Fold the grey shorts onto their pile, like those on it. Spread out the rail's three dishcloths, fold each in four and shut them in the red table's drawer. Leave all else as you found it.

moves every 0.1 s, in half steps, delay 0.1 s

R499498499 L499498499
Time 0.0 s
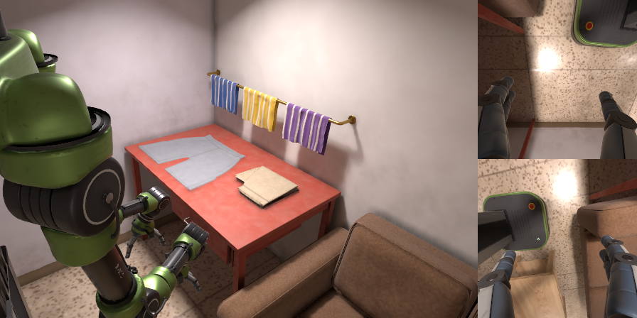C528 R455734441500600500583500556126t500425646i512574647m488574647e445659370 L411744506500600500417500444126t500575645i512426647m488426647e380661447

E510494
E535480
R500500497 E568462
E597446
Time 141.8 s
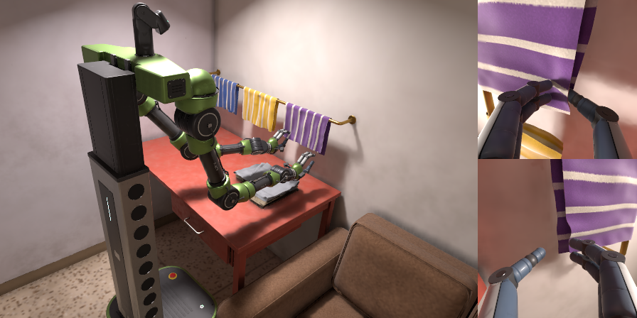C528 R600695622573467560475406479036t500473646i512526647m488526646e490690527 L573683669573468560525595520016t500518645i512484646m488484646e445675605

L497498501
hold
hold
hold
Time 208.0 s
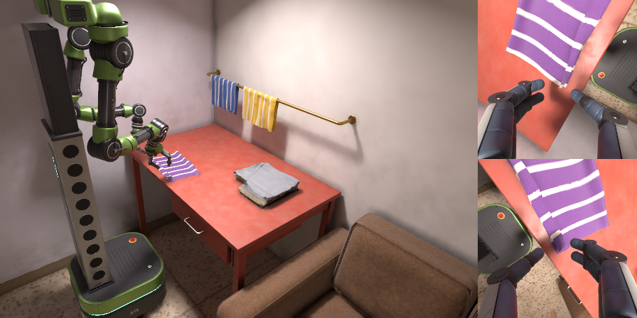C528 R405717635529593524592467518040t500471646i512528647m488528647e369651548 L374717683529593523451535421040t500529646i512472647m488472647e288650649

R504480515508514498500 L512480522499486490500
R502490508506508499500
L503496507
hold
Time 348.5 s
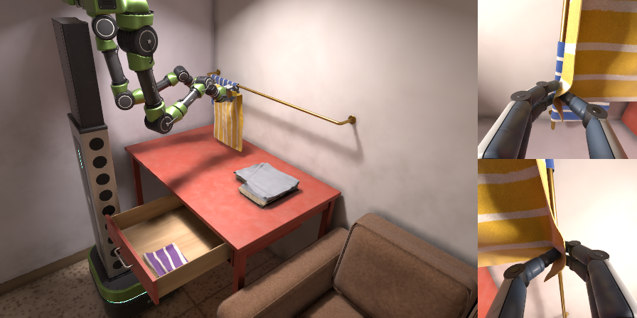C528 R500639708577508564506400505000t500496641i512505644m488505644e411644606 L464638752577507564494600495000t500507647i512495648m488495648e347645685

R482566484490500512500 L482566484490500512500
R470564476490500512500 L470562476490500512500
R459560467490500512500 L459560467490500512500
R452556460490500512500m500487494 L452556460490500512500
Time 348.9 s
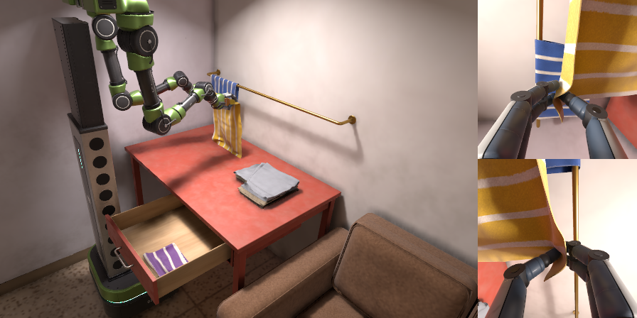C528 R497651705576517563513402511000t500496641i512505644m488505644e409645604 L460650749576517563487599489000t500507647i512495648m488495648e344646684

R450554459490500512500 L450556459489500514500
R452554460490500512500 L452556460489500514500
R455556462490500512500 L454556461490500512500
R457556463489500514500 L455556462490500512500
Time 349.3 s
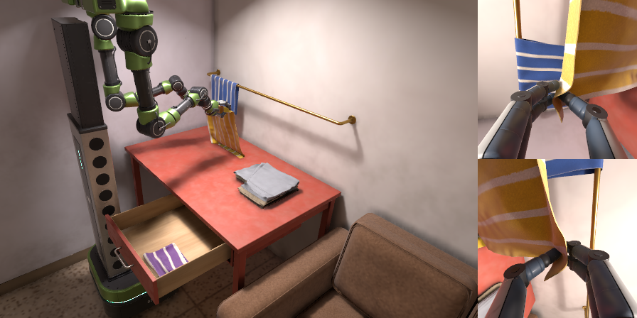C528 R488662697574528561522404518000t500497641i512506644m488505644e403646596 L451662741574528561478596482000t500507646i512495648m488495648e334646680

R455556462489500514500 L455554462490500512500
R455554462489500514500 L454554464489500514500
R454554461489500514500 L453554463489500514500
R454554461490500512500 L454554464489500514500
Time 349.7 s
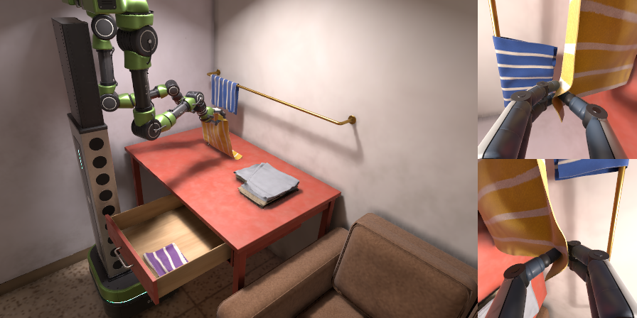C528 R481671691571537559529407524000t500497641i512506644m488505644e400646591 L444671735572537559472593476000t500506646i512495648m488495648e329646678

R453554463490500512500 L455554462489500514500
R454554461489500514500 L455554462489500514500
R455554462489500514500i500487494 L454554461489500514500
R454554461489500514500 L454554461490500512500
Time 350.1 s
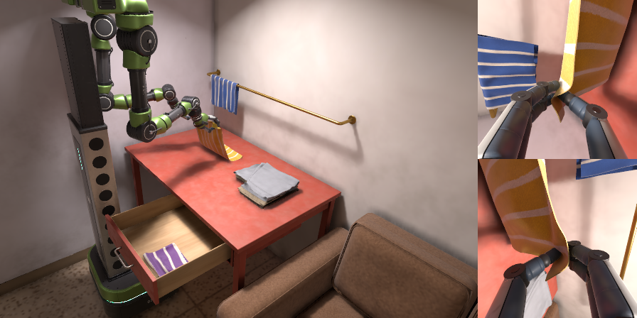C528 R473681685568547556536412530000t500497641i512506644m488505644e397646586 L436681729568547556464588470000t500506646i512496648m488495648e323645677

R453554463489500514500 L453552463490500512500
R454552461489500514500 L453552463490500512500
R454552461490498512500 L454552461489500514500
R454552461490498512500 L452552460489500514500
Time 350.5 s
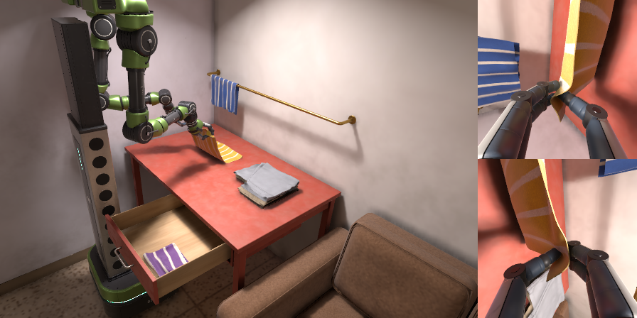C528 R465691678564556553543417536000t500497641i512505644m488505644e394645581 L428691722564555553457583464000t500506646i512496648m488495648e317644676

R453552463489500514500 L452552460489500514500
R454552461489500514500 L453552463489500514500
R454552461489500514500 L453554463489500514500
R454554461489500514500 L454554464489500514500
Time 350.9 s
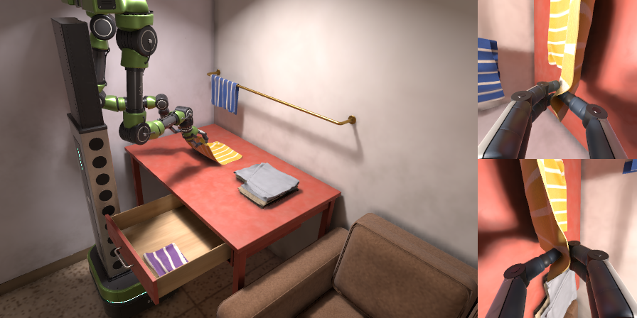C528 R456701671558565549550424541000t500497641i512505644m488505645e392645576 L420701715559564549451577459000t500506646i512496648m488495648e313643675

R454554461488500516500t500514493 L454554461488500516500
R454554461488500516500 L454554461488500516500
R454554461488500516500 L454554461486500515500
R454554461488500516500 L454554461486500515500
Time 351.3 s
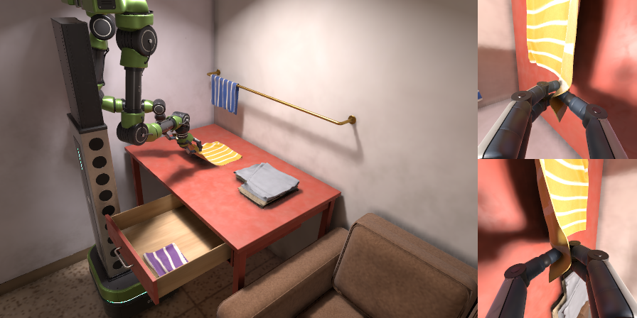C528 R448711664552573544556432547000t500497641i512506645m488506645e391644573 L411711708552573544444568453000t500506646i512496648m488495648e309642676

R454552461486500515500i500486493m500486493 L454552461486500515500
R453550463489500514500 L453550463488500516500
R451550462489500514500 L451550462489500514500
R452548460488500516500 L452548460488500516500
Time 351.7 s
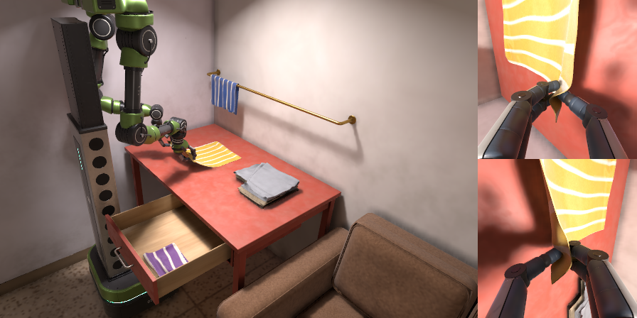C528 R440720658546581538562441551000t500497641i512506645m488506645e390643570 L403720701545581538438559448000t500506646i512496648m488495648e307641676

R450544459486500517500 L450544459486500517500
R452540460485500519500 L452540460484500518500
R454536461482500521500 L451536462483500520500
R457530463482498521500 L456530465482500521500
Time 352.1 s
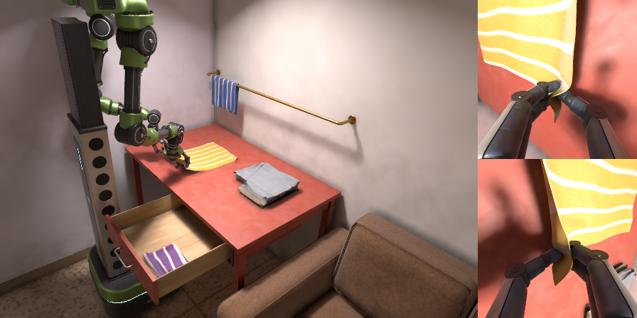C528 R431728650537588531568452556000t500498641i512506645m488506645e390643568 L394728694537588531433548444000t500506646i512496648m488495648e306641677

R463524469483498520500 L463524469483502520500
R468520475486500517500 L470518473485500516500
R477514480489500514500 L477514480489500514500
R483508486494500510500 L483510486494500510500
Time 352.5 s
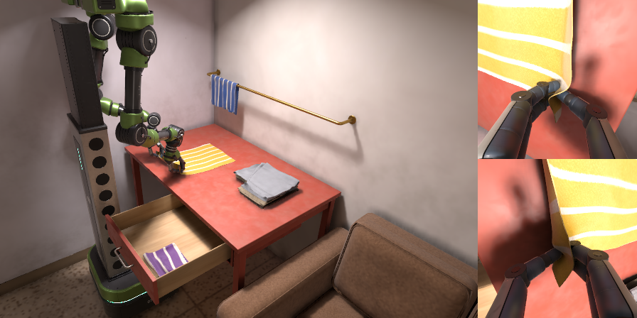C528 R424733645526594522572466560000t500498641i512506645m488506645e391643569 L388733688526594522428534440000t500506646i512496648m488495648e306641677

R489504491
R496502495498500503500
hold
hold
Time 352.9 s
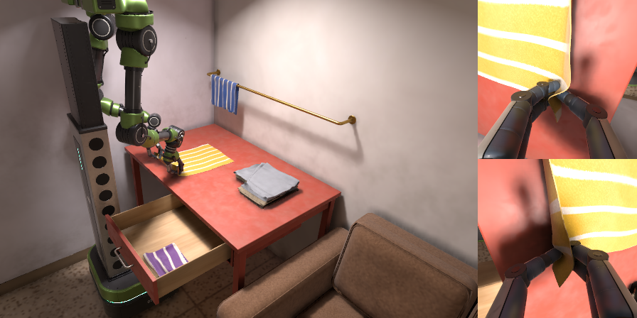C528 R423734643522595520573470561000t500498641i512506645m488506645e391643570 L386734687523595520427531439000t500506646i512496648m488494648e307642678

hold
hold
hold
R500500500 L500500500
hold
hold
R500500500
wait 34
Rt500510494i500489494m500489494 Lt500478487i500517490m500519490
Rt500497500i500501498m500501498 Lt500494494i500502496m500504495
Rt500481504i500515501m500515501 Lt500514499i500490498m500486498
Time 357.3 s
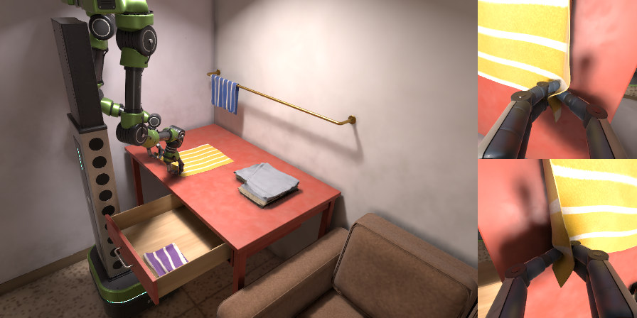C528 R423734643522596519573471561000t500498641i512506645m488506645e391643570 L386734687523595520427531439000t500506646i512495647m488494648e307642678

Rt500479505i500516502m500516502 Lt500517500i500483500m500480499
Rt500477504i500518502m500519502 Lt500524502i500477501m500479500
Rt500488501i500510501m500511501 Lt500513501i500485501m500488501
Rm500505500 L500500500t500506500i500493500m500496500
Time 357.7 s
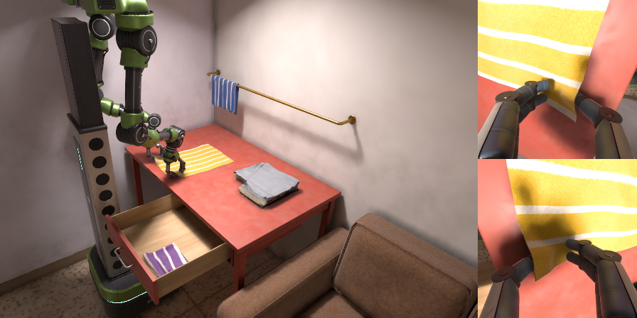C528 R423734643522596519573471561031t500475645i512523646m488523646e391643570 L386734687523595520427531439031t500525646i512477647m488475647e307642678

Rt500499500m500501500
R497500498 L497500498
R492498495 L493498493
R491498492 L489498491
R491498492 L491498492
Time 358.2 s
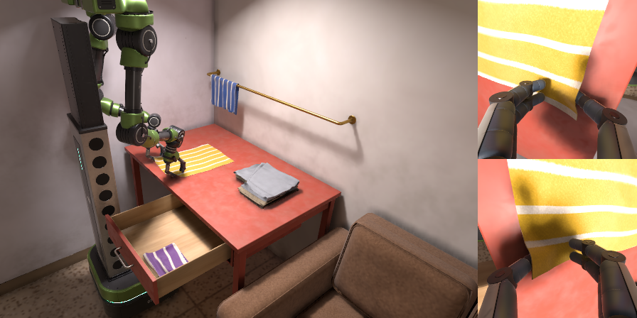C528 R422734643522596519573471561036t500472645i512526646m488526646e391643570 L386734687523595520427531439037t500528645i512474647m488474647e307641678

R493498493 L493498493
R493498496 L494496494
R493496496 L493496496
R493496496 L493498496
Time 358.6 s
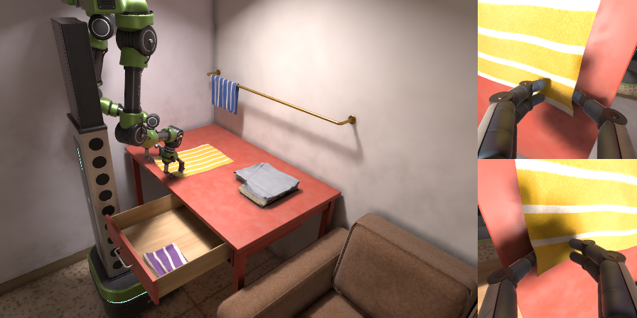C528 R421734642522596519573471561036t500472645i512526646m488526646e391643568 L384734686523595520427531439037t500528645i512474647m488474647e306641678

R494496494 L493498496
R494498494 L494498494
R493498496
L495498497
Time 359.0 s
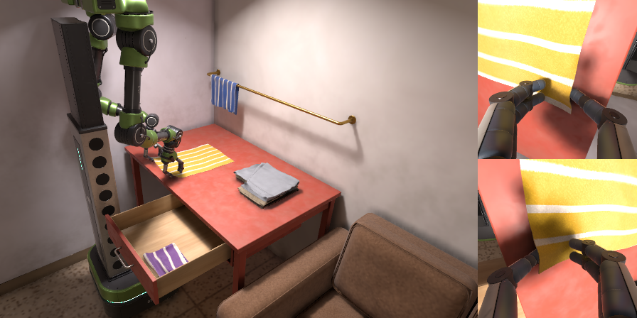C528 R420733641522596519573471561036t500472645i512526646m488526646e390642567 L383733685523595520427531439037t500528645i512474647m488474647e304641679

R495500497t500498500i500502500m500502500 L493498496497500501500t500502500i500498500m500498500
R491500492499500502500 L491498492496500502500
R485498486498500503500 L484498488495500504500t500501500
R479496482494500506500 L479498482496500507500
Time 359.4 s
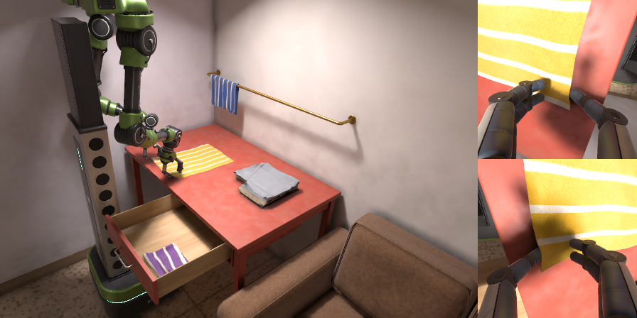C528 R419733640522596519573471561039t500471645i512527646m488527646e390642566 L382733684523596519427530439039t500529645i512473647m488473647e304640679

R475490479 L475492479
R475482479500500500500 L477482480500500500500
R481470485505500496500 L481470485503500495500
R491462492506500494500 L489462491504500493500
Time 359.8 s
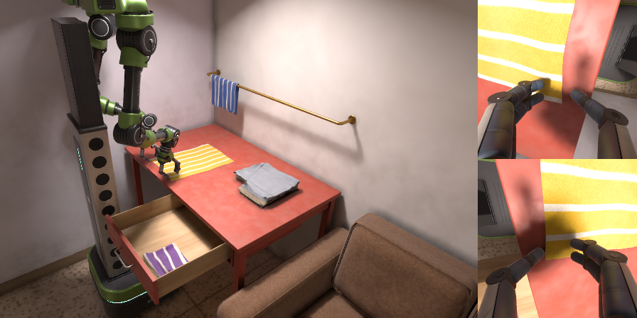C528 R415732637520596517574474562040t500471645i512528646m488528646e390641563 L378732681520596518426527438040t500529645i512472647m488472647e301639680

R500456500507500493500 L498456499507500493500
R507454504507500493500 L507454504507500493500
R510458506505500492500 L511458509506500494500
R512464510 L512464510503500495500
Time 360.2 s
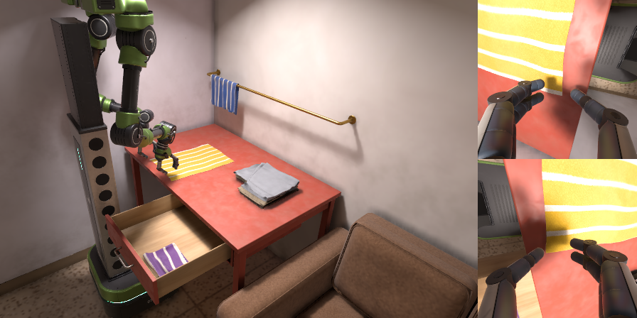C528 R414724636524595521573468561040t500471645i512528646m488528646e390639557 L378724680525595521427532440040t500529645i512472647m488472647e296637682

R517472511 L517470514
R522476514 L520474517
R528478516 L523478520
R533480519 L528480523
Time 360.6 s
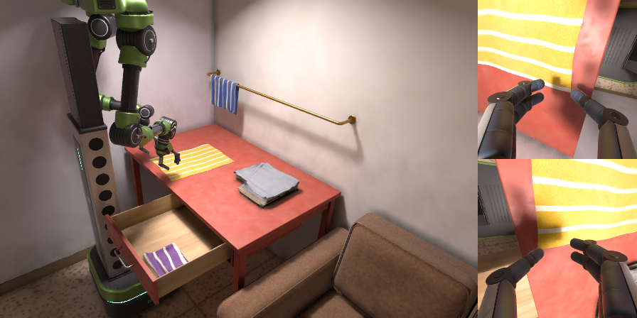C528 R418718639526594522572466560040t500471645i512528646m488528646e388639558 L381718683527594522428535440040t500529645i512472647m488472647e296637680

R538484519 L532484525
R540488519 L534488529
R539490518 L532492525
R531494515 L525494521
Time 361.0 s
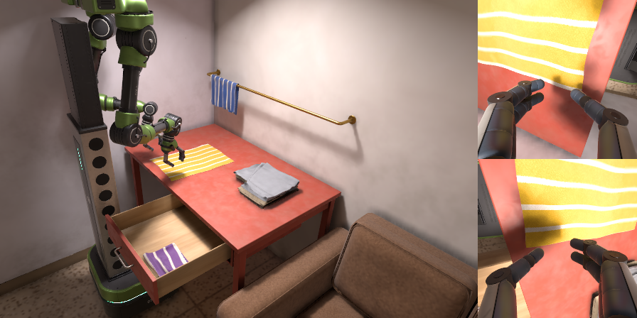C528 R424715642526594522572466560040t500471645i512528646m488528646e387641564 L386715688527594522428535440040t500529645i512472647m488472647e301639677

R520496510 L517496514
hold
R503500499
L500500500
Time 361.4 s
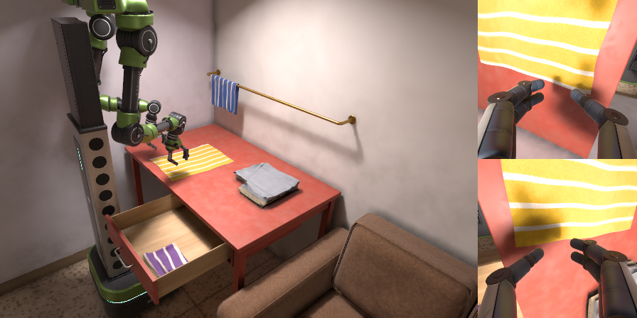C528 R428715644526594522572466560040t500471645i512528646m488528646e388642566 L389715690526594522428534440040t500529645i512472647m488472647e303640676

R500500500
hold
hold
R505500503 L505500503
R512500508499502502500 L511500509499500502500
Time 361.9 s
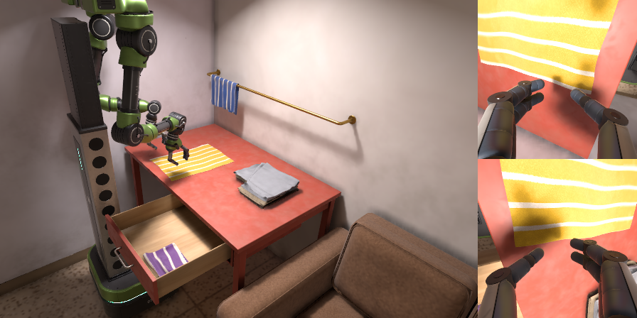C528 R428715644526594522572466560040t500471645i512528646m488528646e388642566 L389715690527594522428535440040t500529645i512472647m488472647e304640676

R523502517497502505500 L521502518497502505500
R531506522496502507500 L533506526496502507500
R539510528495504508500 L541508533495504508500
R544514531494504510500 L546512536494504510500
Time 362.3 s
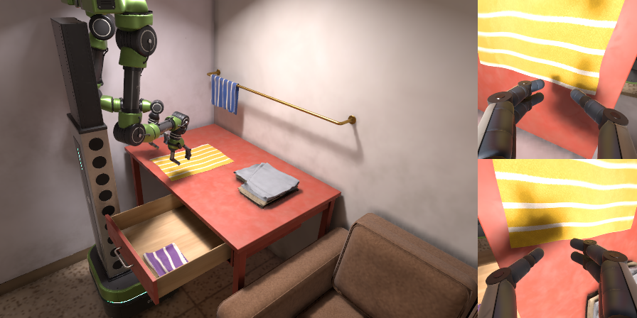C528 R432716647524595520574469560040t500471645i512528646m488528646e390644574 L394716693524595520426532440040t500529645i512472647m488472647e312643676

R547516535494504510500 L547514537494504510500
R545518534494504510500 L547518537494504510500
R542518531492504509500 L544520535494504510500
R541520529492504509500 L544520535494502510500
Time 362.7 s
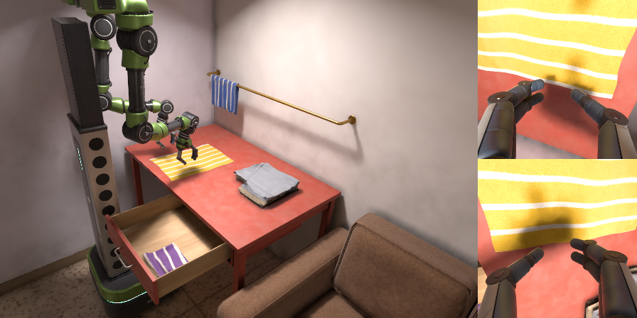C528 R440719653518597516577476559040t500471645i512528646m488528646e396646586 L402719700519597515423524441040t500529645i512472647m488472647e325645678

R540522530491504511500 L542522534494502510500
R540526530492504512500 L542524534494502510500
R540530530490504512500 L542528534490500512500
R541536529490504512500 L544534535489498514500
